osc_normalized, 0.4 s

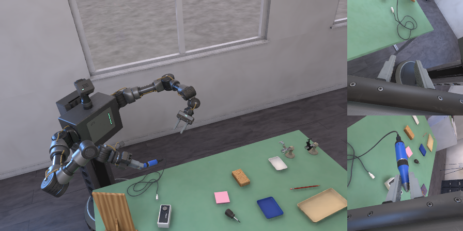R 617 -190 283, 67 48 -56, 62 6 79, 17. L 570 253 195, -15 -80 -58, -93 -8 35, 42. Base. Camera 1399 -909 1319, -48 66 -57, 84 54 -9

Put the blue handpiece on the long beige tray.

[0.036, -0.250, 0.001, 0.001, 0.006, -0.108, 1.00, -0.003, 0.009, 0.000, 0.000, 0.000, 0.000, 0.24, -0.117, -0.004, 0.108]
